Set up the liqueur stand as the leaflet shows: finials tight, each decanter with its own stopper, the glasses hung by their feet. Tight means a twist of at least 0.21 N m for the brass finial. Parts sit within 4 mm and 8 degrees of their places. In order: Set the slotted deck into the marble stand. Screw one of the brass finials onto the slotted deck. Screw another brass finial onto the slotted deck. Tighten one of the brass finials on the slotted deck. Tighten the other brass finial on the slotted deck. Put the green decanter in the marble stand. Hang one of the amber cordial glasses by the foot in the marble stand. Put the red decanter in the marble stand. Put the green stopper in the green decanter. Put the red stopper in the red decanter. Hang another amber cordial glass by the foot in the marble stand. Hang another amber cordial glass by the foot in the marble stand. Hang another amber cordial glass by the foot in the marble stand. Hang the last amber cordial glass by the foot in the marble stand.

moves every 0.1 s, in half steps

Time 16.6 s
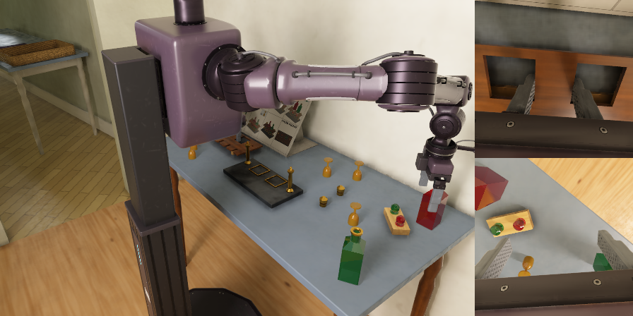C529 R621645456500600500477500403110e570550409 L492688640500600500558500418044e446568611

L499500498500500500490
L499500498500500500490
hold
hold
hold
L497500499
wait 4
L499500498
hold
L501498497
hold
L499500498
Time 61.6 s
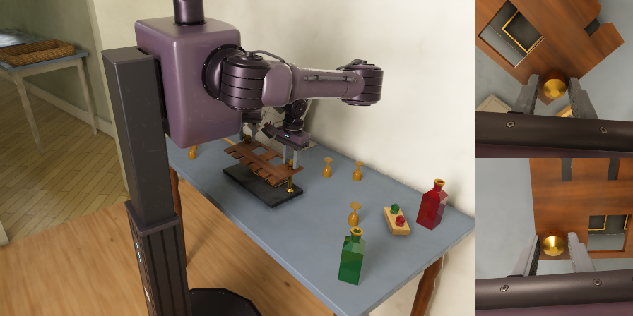C529 R541660529500600500438500578037e570569466 L505660580500600500402500522037e450555612

L499502498500496500500
R498502496502478499500e501488502 L499502498500476500500
R498500496502450499500 L499500498500452500500
R499500498500424500500 L499500498500426500500
R497502499500404500500 L497502499500404500500e496506500
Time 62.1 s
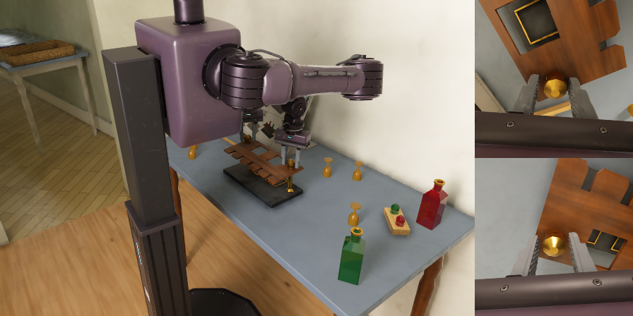C529 R541660529500600500410500544037e570566467 L506660580500600500403500477037e450556612

R498500501500396500500 L497502499500396500500
R499500498500394500500e498468512 L499500498500396500500
R501500497500394500500 L499500498500394500500
R498502496500396500500 L499502498500394500500e498504501
R497502499500394500500 L499502498503394501500
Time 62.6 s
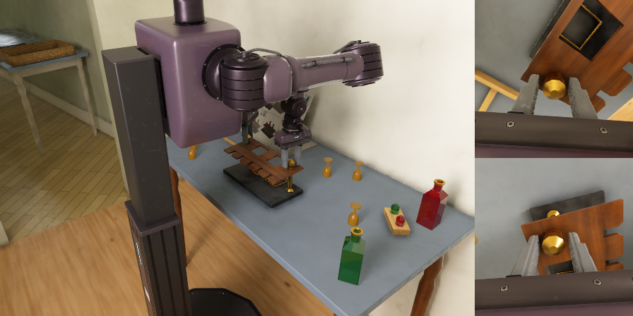C529 R540660529500600500415500447037e569558470 L505660580500600500468500405037e448557612

R499500498500394500500e495464513 L499500498503394501500
R501500497500394500500 L498500496500396500500
R499502498500394500500 L499500498500394500500
R497502499500396500500e489466515 L497502499500394500500
R499500498502394499500 L499502498500396500500
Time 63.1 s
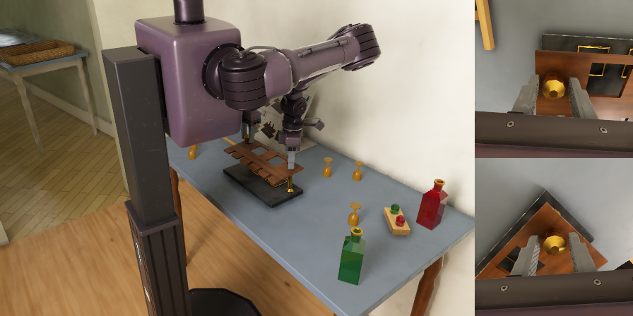C529 R541660529500600500501500400037e567549474 L505660580500600500563500422037e447560612

R499500498502394499500 L498502496501396502500e501504502
R498500496500394500500 L498500496501394502500
R501502497500394500500e482464518 L499500498502394499500
R499502498500394500500 L499502498502394499500
R497500499500394500500 L499500498501394502500
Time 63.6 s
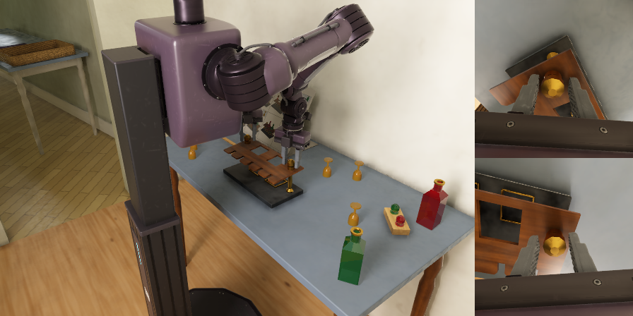C529 R540660529500600500586500448037e562540479 L505660580500600500599500512037e446562612

R498500496500394500500e487480510 L499500498501394502500e502502499
R500502496500394500500e496492502 L501500497500394500500
R501502497500394500500e498498501 L498502496500394500500
R499500498500394500500e500500500 L499502498500394500500
R497500499500396500500e500498500 L499502498500394500500
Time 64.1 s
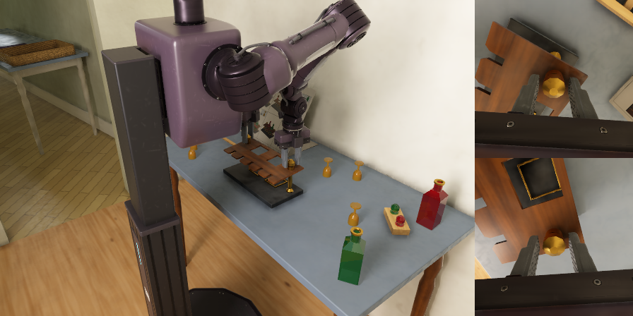C529 R541660529500600500593500537037e560537480 L505660580500600500551500586037e446563612

R499502498500396500500e500498500 L499500498501394502500
R499502498500394500500e500500500 L497500499501396502500
R499502498500404500500e500500500 L499500498500404500500
R499500498500416500500e505506496 L499502498500416500500
R499500498500446500500 L498502496500448500500
